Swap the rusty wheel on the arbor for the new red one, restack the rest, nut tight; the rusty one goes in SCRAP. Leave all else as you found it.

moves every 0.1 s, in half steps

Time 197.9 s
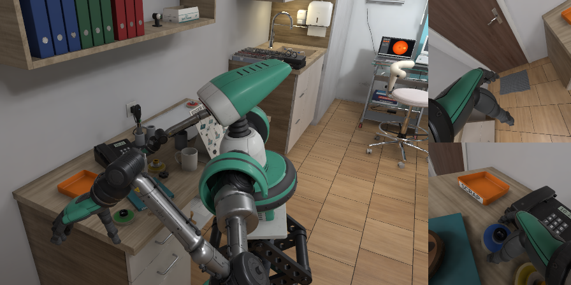C527 R415725595494594466401499515084t515497624i524596626m506596625r490543556l478542551e518647629 L437636395501600500599499485096t515512623i521394624m504394625r487393622l472396602e519645376

Ri500501500m500502500
Rt500499500i500502500m500503500
Rt500499500i500503500m500503500
Rt500496500i500504500m500507500r500499501l500499501
Rt500493499i500507499m500511501r500499502
Rm500511501r500498506l500499504
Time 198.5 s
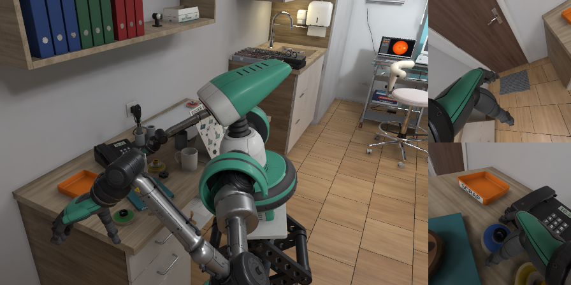C527 R415725595494594466401499515096t515490624i524604625m507606625r490542557l478541552e518647629 L437636395501600500599499485096t515512623i521394624m504394625r487393622l472396602e519645376

Rr500499504
Rr500499506l501499506
Rr500499505
Rm499500499l501499504
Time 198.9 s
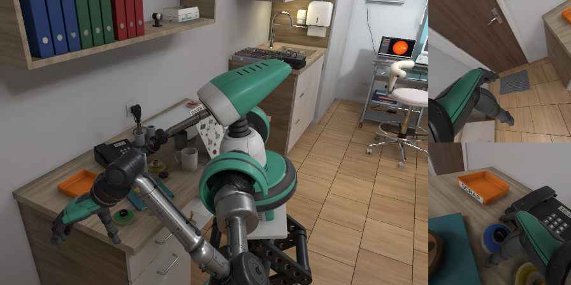C527 R415725595494594466401499515096t515488623i524605624m507610626r490540565l479539558e518647629 L437636395501600500599499485096t515512623i521394624m504394625r487393622l472396602e519645376

Rr500500502
R500498500m499499500
R500482500m499498500
R503464497m499497500
